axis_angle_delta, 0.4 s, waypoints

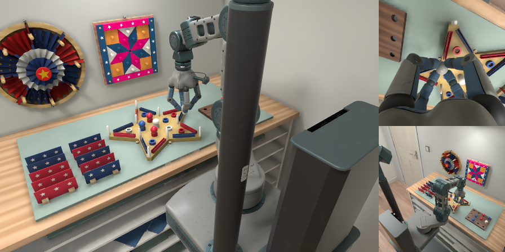R 466 -101 118, 0 0 -100, 42 91 0, 21, tips 0 -20 156, 20 0 156, 0 20 156, -20 0 156. Base. Camera -294 425 630, 68 -49 -55, -59 -81 -1

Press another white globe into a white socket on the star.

position: 1.2 6.8 -3.4; rotation: 0.07 0.02 1.00 5.4; gripper: 0.6; thumb: 0.0 1.9 -1.0; index: -2.9 0.0 -1.8; middle: 0.0 -3.0 -1.9; ring: 2.9 0.0 -1.8
base: 0.0 0.0 0.0
